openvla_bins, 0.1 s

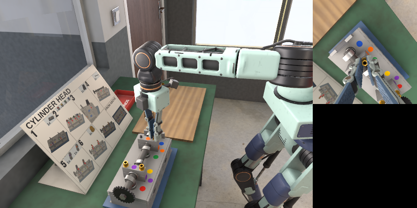R -5 100 825, 6 83 56, 71 36 -60, 12. Base. Camera 688, -6 -83 -56

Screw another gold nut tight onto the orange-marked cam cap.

128 128 128 130 161 151 0 128 128 128
